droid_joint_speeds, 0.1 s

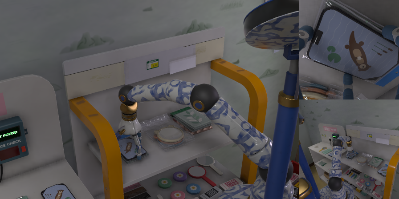R joints -37 43 -14 67 10 70 24, 561 279 25, 1 -1 -100, 100 0 1, 109, tips 0 -65 148, 55 29 147, -54 28 146. Torso joints 538. Base. Camera -607 900 950, 75 -46 -47, -53 -85 -2

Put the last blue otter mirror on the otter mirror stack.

[0.00, -0.02, 0.00, -0.04, -0.01, 0.05, 0.01, 0.34, 0.000, 0.000, 0.000, -0.006, 0.015, 0.002, 0.000, 0.000, 0.000, 0.000, 0.000, 0.000, 0.00]
